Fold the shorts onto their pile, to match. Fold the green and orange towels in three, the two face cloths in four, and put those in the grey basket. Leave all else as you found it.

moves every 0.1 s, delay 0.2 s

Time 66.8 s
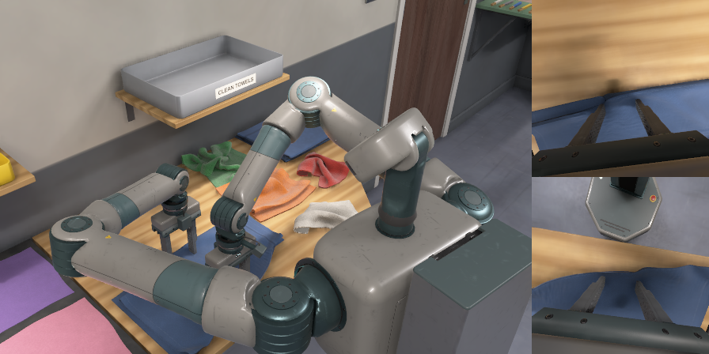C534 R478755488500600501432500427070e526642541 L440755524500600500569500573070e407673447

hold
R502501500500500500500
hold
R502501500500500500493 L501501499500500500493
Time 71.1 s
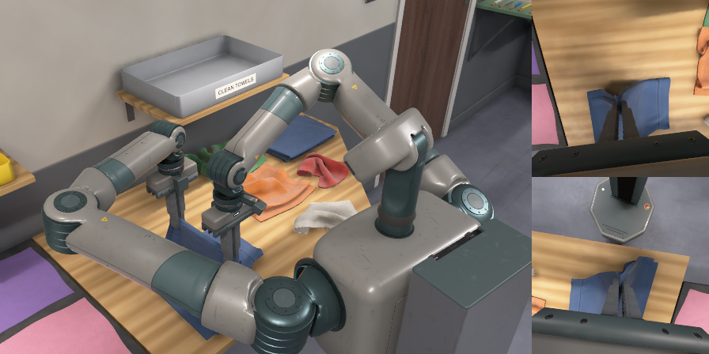C534 R478721488500600500431500427008e536625541 L440721524500600500568500573008e408657445

R506448505500491500500 L497447494500491500500e506472497
R508449508500489500500 L495449492500489500500e505473493
R510455512501486499500 L494455489501486500500
R511462515502483499500 L494462489501482500500
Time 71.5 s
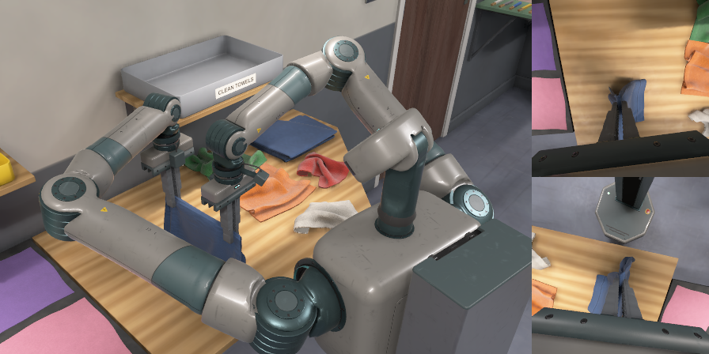C534 R478704489500600500437500422008e542617541 L439703523500600500563499577008e410648444

R512470520503480498500 L495469488502480499500
R513475524503479498500 L496474489502479499500
R514478528503478498500 L497478490503478499500
R514481530503478499500 L499480492503478499500
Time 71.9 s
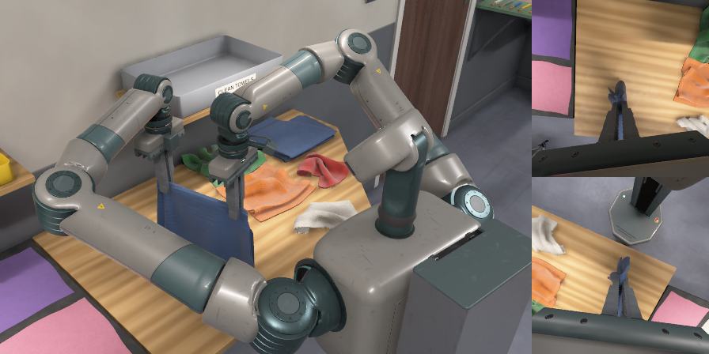C534 R482691494501600502454502411008e548614543 L437691519501600502546497589008e410641439

R513483532504478499500 L502483494504478499500e500490488
R512485533505479499500 L504484495504479499500
R510487534506479499500e517501512 L505486496505479500500
R508488535506479500500 L505487496505479500500
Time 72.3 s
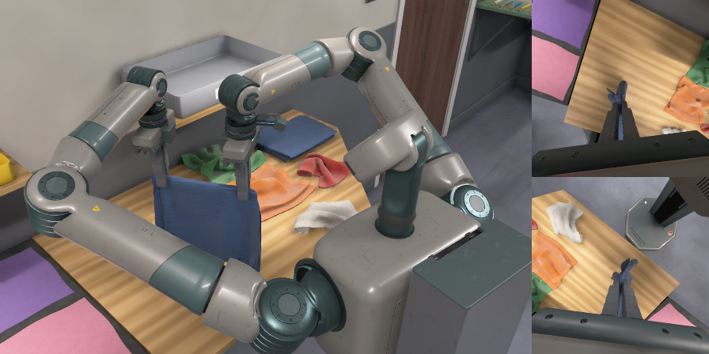C534 R486685504501600506478506403008e555614548 L436685517501600507522493597008e410638434

R507489536506478500500 L506490496505478500500
R506491535506478500500 L507492496505478500500
R505494535506479501500 L509493496506479501500
R504495534506479501500 L510495496506479501500
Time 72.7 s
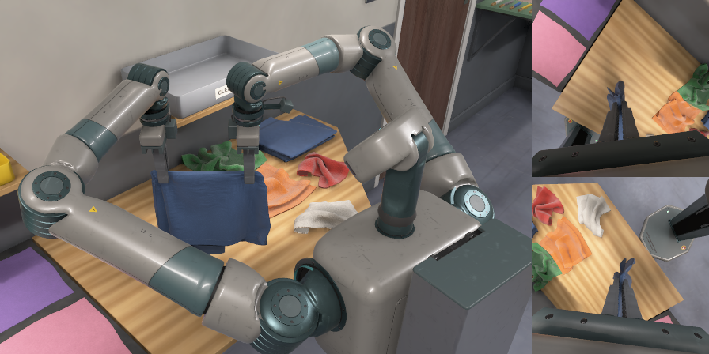C534 R489681516499599512503512401008e561615552 L437681515499599513497487599008e409634430

R503496534506479502500 L511495496506479502500e502491492
R502496533507479502500 L513496497506479502500e504489495
R500497533506479502500 L514497497505479502500
R499498532506479502500 L515497497505479502500
